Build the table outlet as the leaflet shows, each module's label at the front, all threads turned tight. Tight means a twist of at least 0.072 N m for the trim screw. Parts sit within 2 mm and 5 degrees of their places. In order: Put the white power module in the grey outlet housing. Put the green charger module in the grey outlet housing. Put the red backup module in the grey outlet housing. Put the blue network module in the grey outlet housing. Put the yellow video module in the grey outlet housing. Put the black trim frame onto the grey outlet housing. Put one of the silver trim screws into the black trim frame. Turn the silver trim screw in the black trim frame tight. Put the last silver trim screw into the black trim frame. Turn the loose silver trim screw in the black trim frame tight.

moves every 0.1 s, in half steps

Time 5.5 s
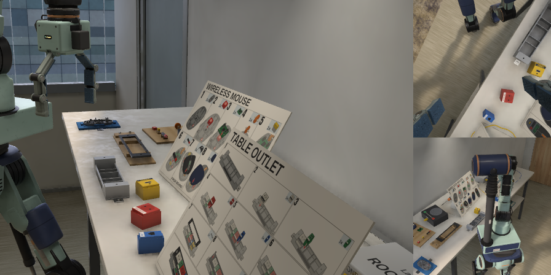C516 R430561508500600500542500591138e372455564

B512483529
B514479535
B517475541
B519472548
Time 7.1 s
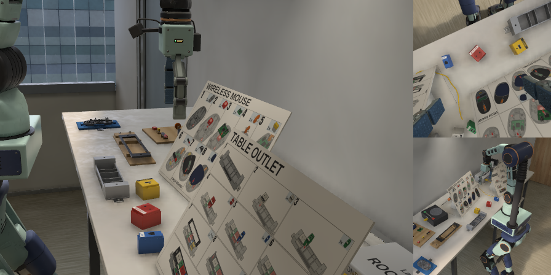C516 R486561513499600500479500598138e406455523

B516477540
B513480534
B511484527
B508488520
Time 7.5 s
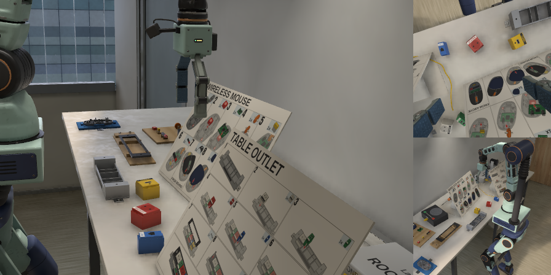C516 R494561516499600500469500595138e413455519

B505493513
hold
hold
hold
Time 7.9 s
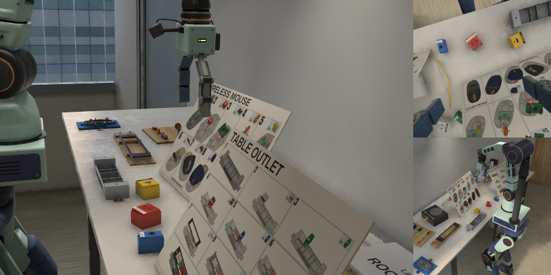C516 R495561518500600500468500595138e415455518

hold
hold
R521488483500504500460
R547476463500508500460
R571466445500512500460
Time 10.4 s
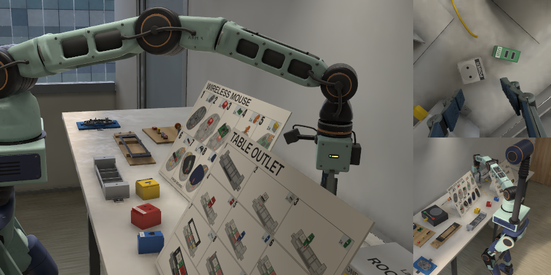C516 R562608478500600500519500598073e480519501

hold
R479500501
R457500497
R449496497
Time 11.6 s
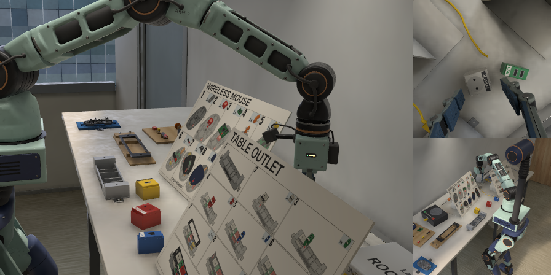C516 R552608478500600500519500598073e474505502

R500534500
R500540500
R500534500
R500518500
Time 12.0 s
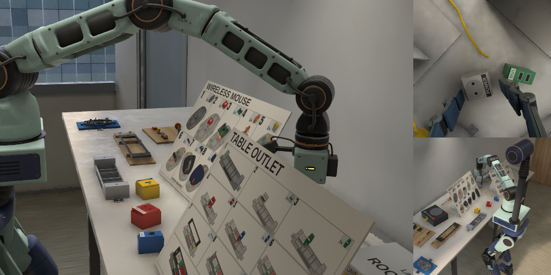C516 R552615478500600500519500598072e476508502

R499516502498500499460
R501502502498498499460
R500498500500498500460
R501500498500500500460
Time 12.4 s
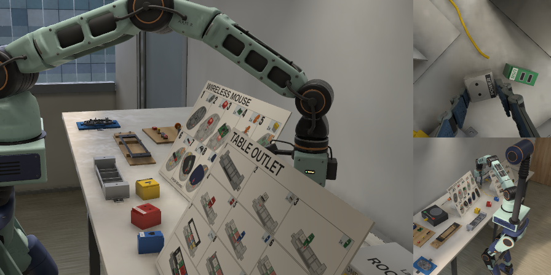C516 R552615478500600500518500598050e476509502

R500500500500502500490
R499500502500500500490
R500500500500500500490
hold
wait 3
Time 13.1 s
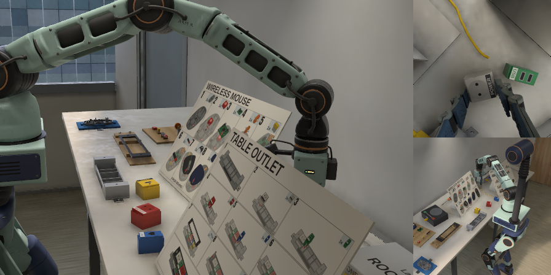C516 R552615478500600500519500598050e476508502

R500468500
R500436500
R498410501
R494404507499496502500
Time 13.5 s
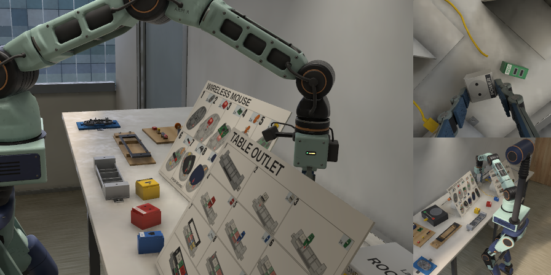C516 R552604478501600500519500598050e473502503

R486394515501484502500
R475386522501472502500
R467380528500464500500
R466380532500462500500
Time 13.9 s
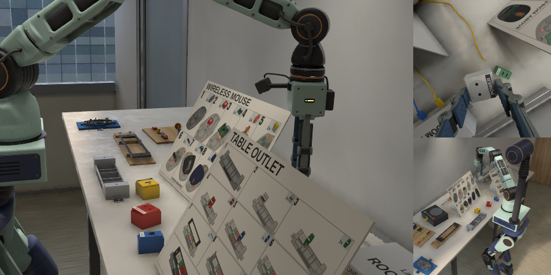C516 R548580483501600500500500600050e465488505

R466382534501462502500
R463390538501460504500
R449412550501456502500
R430440568499454502500
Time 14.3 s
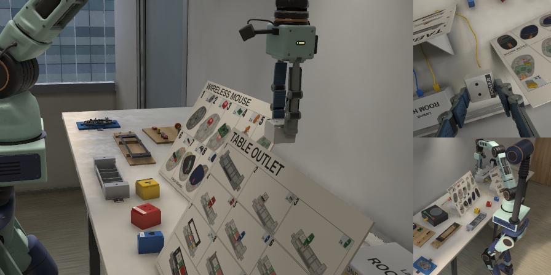C516 R540558489500600500474500597050e453475509

R417484577499456502500
R412520582501460502500
R412538582501462502500
R412538582501462502500
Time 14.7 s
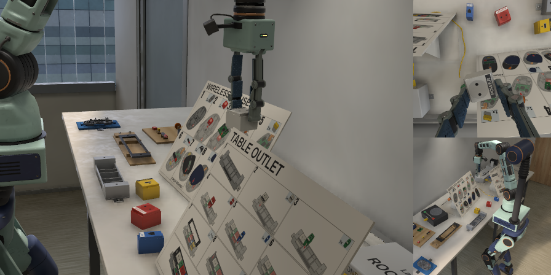C516 R520558508501600499442501581050e435463514

R409540583501462502500
R412540582502464501500
R411538584502464501500
R412538582499464502500
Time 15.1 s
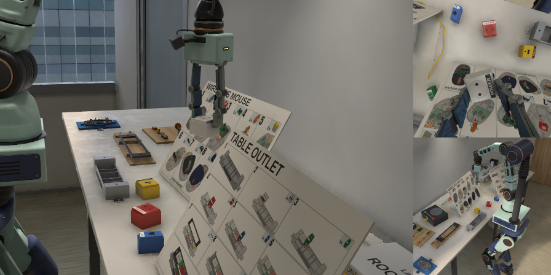C516 R503566524501600500424501565050e422457518

R412538582499462502500
R411538584501462502500
R411538584501462502500
R412540582501464502500
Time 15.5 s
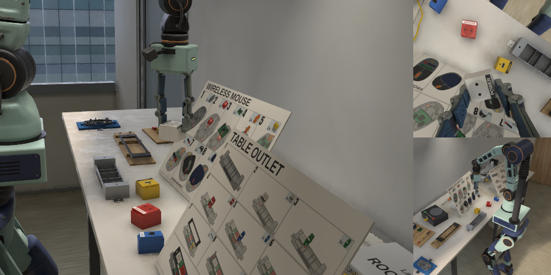C516 R481575544500600499407501537050e412455521

R412540582502464501500
R412538582502462501500
R412538582501462502500
R412540582501464502500
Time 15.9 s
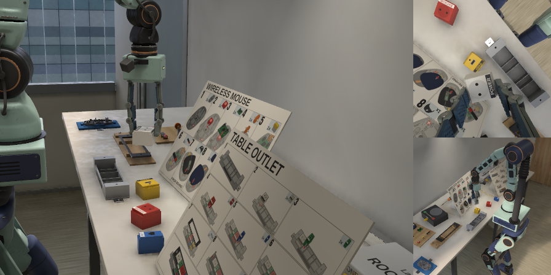C516 R463583559501600499401501513050e408454524

R411540584501464502500
R411540584502462501500
R414538582502462501500
R417538579501464502500
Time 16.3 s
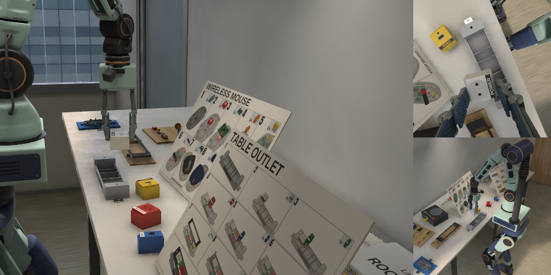C516 R442593579501600499402501481050e412456531

R433530565501472502500
R450522547501480502500
R474512526502490501500
R492504508
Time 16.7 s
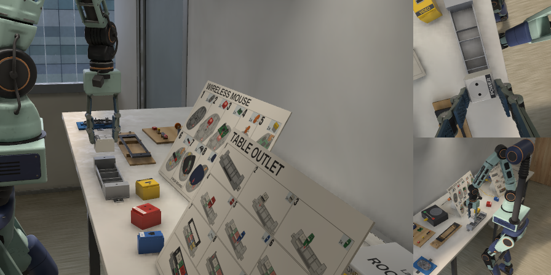C516 R430598589500600499406500466050e416458538

hold
hold
R504512501
R506524502
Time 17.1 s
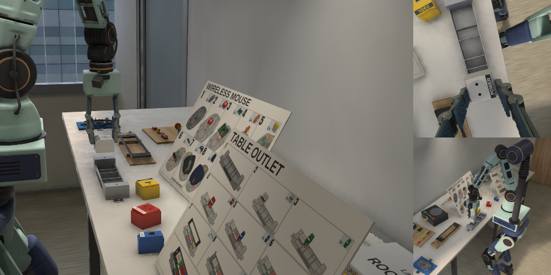C516 R430599589500600500406500466050e417458539

R507526504500502500500
R506520502
R502512501
hold
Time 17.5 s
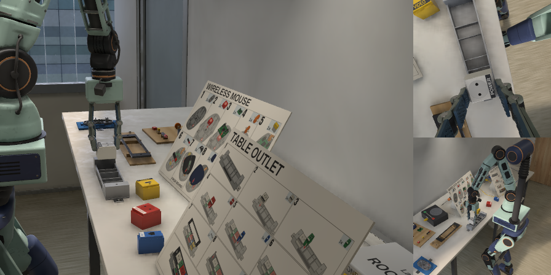C516 R432603590500600500406500467050e420460542

hold
hold
R500510500
R500522500
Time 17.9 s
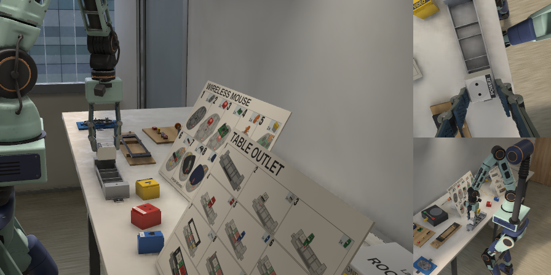C516 R432604589500600500406500467050e421461543

R500528500
R500528500
R500526500
R500522500
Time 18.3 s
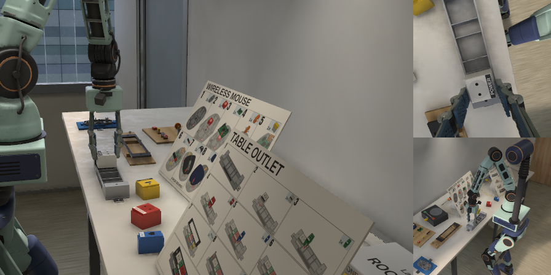C516 R432610590500600500406500467050e424463548

R500514500
hold
hold
hold
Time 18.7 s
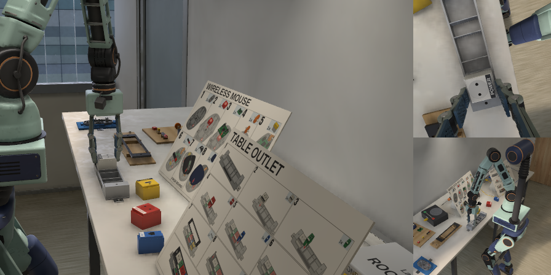C516 R432612590500600500406500467050e425464549

R500508500
R500516500
R500514500
R501508498500502500518
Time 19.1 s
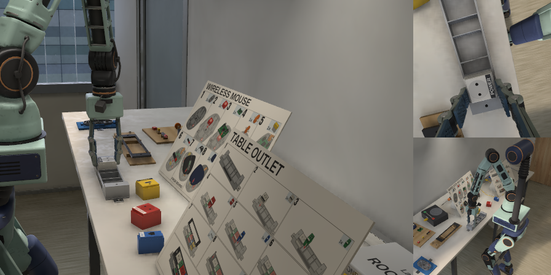C516 R432614590500600500406500467050e426465551

hold
R500502500
hold
hold
hold
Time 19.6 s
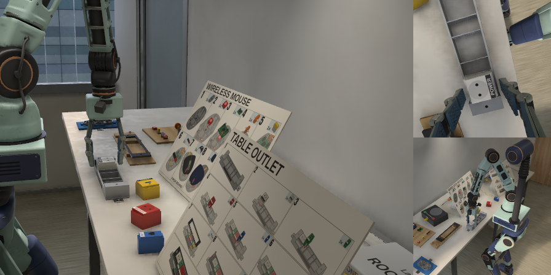C516 R432615590500600500405500468068e426466552

R500470500
R502438499500498500504
R511418491
R524416480500498500500
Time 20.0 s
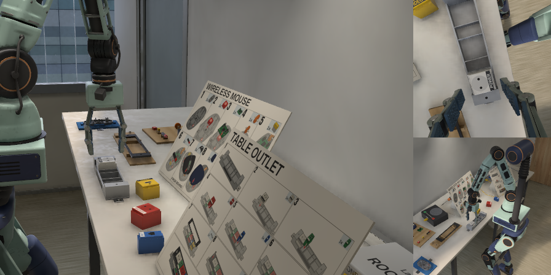C516 R433603589500600500406500467072e421460542

R550430453499496502500
R573448431499492502500
R586458420500490500500
R588460418498490499500
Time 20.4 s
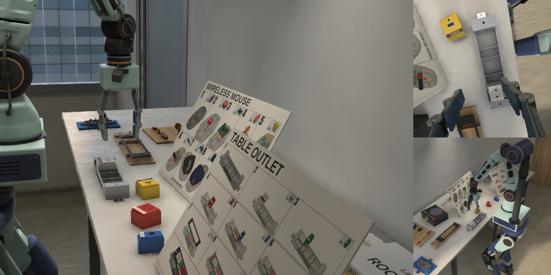C516 R447591576500600501408500462072e412455528

R586460420498492499500
R588460418498492499500
R586460418498492499500
R588458418498490499500
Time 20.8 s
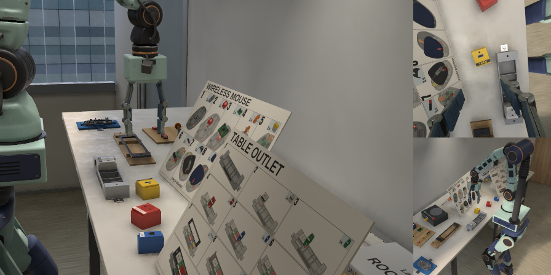C516 R465582559499600501410500456072e410454523

R588458418499490498500
R588460418499492498500
R586460418498492499500
R586462420498490499500
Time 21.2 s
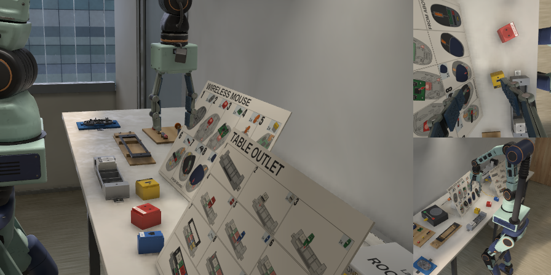C516 R485573541499600501414500450072e415455519

R588462418497490497500
R586460420496492499500
R586460420498492499500
R586462420501492498500
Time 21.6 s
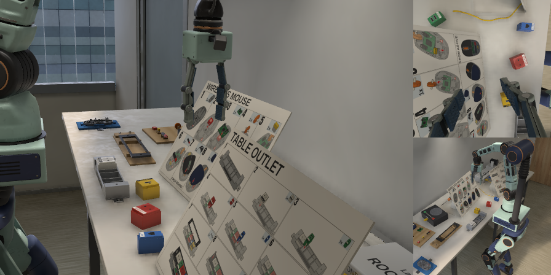C516 R504564524499600500417499444072e425458515

R586460420499490498500
R586460420498490499500
R588462420498492499500
R588464420499492498500
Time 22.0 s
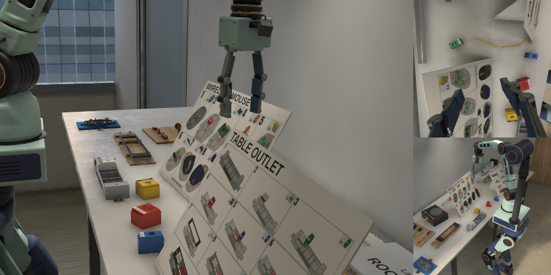C516 R523555507499600500421499438072e438465508

R589472423499490498500
R588492428498488499500
R577540452498488499500
R559588481501490498500
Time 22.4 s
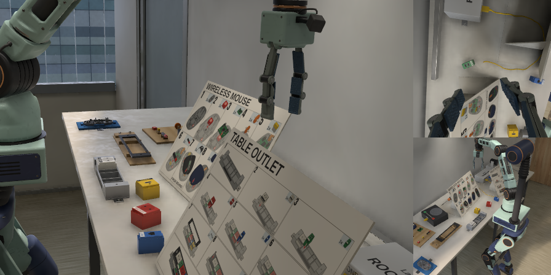C516 R541555492499600500427499432072e454478502

R541614501499490498500
R533622509499490498500
R529624516499490498500
R527622516501490498500
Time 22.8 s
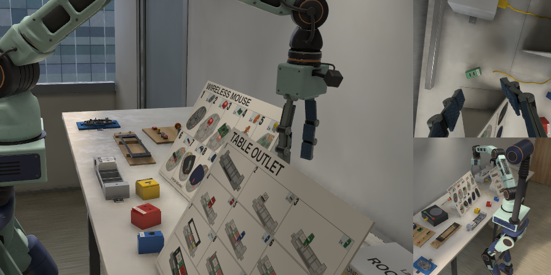C516 R549580492499600500432499427072e464489500

R523620515501492498500
R520610512499494498500
R512590509499496498500
R505566505
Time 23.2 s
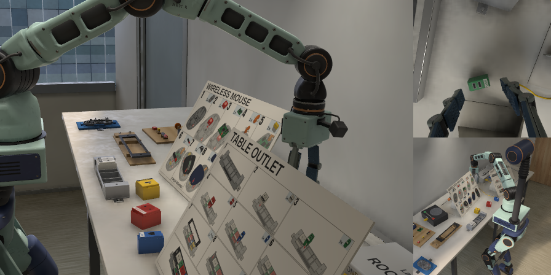C516 R553603495499600500436499423072e472501500

R499536502
hold
hold
hold
